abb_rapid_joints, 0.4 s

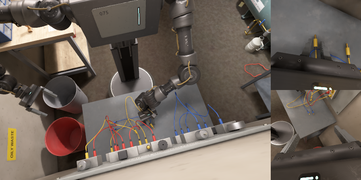R joints 64 105 -95 121 -23 21 27, 343 -462 289, 45 59 -67, 89 -29 34, 110. L joints 52 7 -102 77 -38 -70 145, 533 55 18, 63 12 -77, 19 -98 0, 26. Torso joints 915. Base. Camera 649 -33 1078, -33 4 -94, 22 97 -4
T_ROB_R: MoveAbsJ [64.3,105.5,-95.0,120.6,-23.2,21.5,27.1], vmax, fine, tool0;
T_ROB_R: g_MoveTo 109.9;
T_ROB_L: MoveAbsJ [51.6,7.3,-101.7,76.7,-37.6,-70.4,144.6], vmax, fine, tool0;
T_ROB_L: g_MoveTo 26.5;
Set_torso [914.6];
Set_base [0.0,0.0,0.0];

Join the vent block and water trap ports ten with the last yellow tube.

T_ROB_L: MoveAbsJ [51.8,7.2,-102.2,76.1,-36.8,-69.7,144.3], vmax, fine, tool0;
T_ROB_L: g_MoveTo 0.5;
Set_base [0.1,0.0,0.0];
